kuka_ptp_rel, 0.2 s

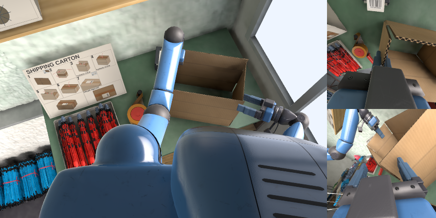R joints 12 7 86 80 -92 -53, 514 -82 314, 18 97 -17, 80 -24 -54, 88. L joints 4 33 75 0 -111 2, 609 250 278, -6 -1 -100, 10 -99 0, 7. Torso joints 840. Base. Camera -25 109 1416, 35 10 -93, 28 -96 0

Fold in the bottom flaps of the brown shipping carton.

R: PTP_REL {A1 -2.26, A2 -0.63, A3 0.29, A4 -0.16, A5 2.28, A6 0.07}
R: GRIP(94.0)
L: PTP_REL {A1 0.07, A2 0.05, A3 -0.12, A4 0.03, A5 0.06, A6 -0.06}
L: GRIP(0.3)
